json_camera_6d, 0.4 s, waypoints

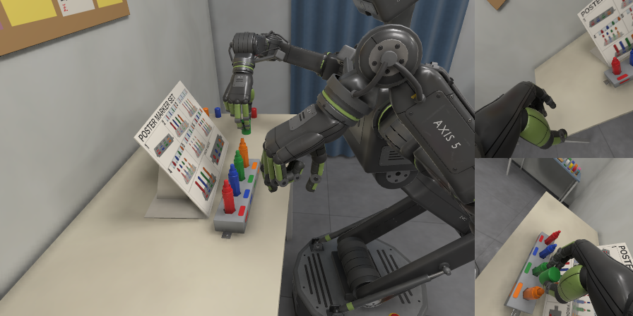R 26 -104 901, 9 84 53, -29 54 -79, 20, tips 15 29 124, 24 63 125, 6 65 125, -10 42 57, -22 42 51. L 84 41 482, 9 84 53, 99 -3 -12, 27, tips 15 -17 125, 15 -75 125, 6 -44 74, -10 -41 66, -21 -39 59. Base. Camera 599, -8 -84 -53
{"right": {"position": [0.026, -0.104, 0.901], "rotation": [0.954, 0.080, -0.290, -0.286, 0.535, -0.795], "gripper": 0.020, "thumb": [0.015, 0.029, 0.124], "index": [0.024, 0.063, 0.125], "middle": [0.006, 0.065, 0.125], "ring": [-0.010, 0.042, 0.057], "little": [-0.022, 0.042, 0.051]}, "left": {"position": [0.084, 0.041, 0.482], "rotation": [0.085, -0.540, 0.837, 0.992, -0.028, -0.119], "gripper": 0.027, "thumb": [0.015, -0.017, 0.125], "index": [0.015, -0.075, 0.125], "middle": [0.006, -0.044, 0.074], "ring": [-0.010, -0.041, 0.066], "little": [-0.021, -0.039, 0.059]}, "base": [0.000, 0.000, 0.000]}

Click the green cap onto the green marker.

{"right": {"position": [-0.003, -0.066, 0.867], "rotation": [0.935, 0.113, -0.337, -0.344, 0.525, -0.779], "gripper": 0.006, "thumb": [0.016, 0.043, 0.120], "index": [0.023, 0.055, 0.123], "middle": [0.006, 0.058, 0.123], "ring": [-0.011, 0.042, 0.056], "little": [-0.021, 0.042, 0.051]}, "left": {"position": [0.084, 0.041, 0.483], "rotation": [0.086, -0.541, 0.837, 0.993, -0.027, -0.119], "gripper": 0.027, "thumb": [0.015, -0.017, 0.125], "index": [0.015, -0.076, 0.125], "middle": [0.006, -0.044, 0.074], "ring": [-0.010, -0.041, 0.065], "little": [-0.021, -0.039, 0.059]}, "base": [0.000, 0.000, 0.000]}
